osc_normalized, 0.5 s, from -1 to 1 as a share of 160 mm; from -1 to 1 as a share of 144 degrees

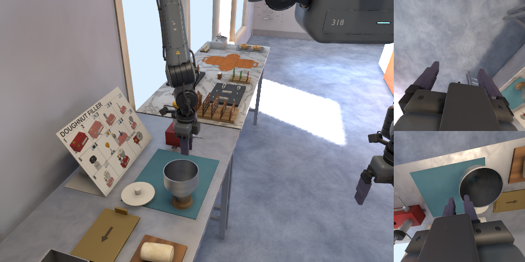R 186 -529 208, 0 0 -100, 97 -26 0, 24. L 463 -5 270, 0 0 -100, 0 -100 0, 94. Base. Camera 1027 -455 827, -84 -4 -54, -5 100 0

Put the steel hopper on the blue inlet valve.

[0.003, 0.000, -0.299, 0.000, 0.000, 0.000, 0.50, 0.000, 0.000, 0.000, 0.000, 0.000, 0.000, -1.00, 0.000, 0.000, 0.000]
